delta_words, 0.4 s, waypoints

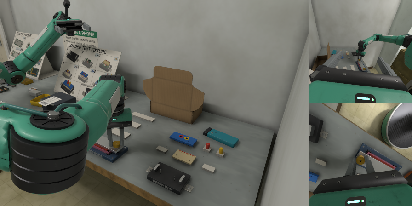R -129 460 626, 0 100 -1, -99 0 -14, 27. L -343 137 997, 56 8 -82, -83 2 -56, 110. Camera 517, 0 44 90, 100 -1 0

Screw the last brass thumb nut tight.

R left 2 down 1 away 1 cw 4 close 27 L left 1 away 1 tipaway 0
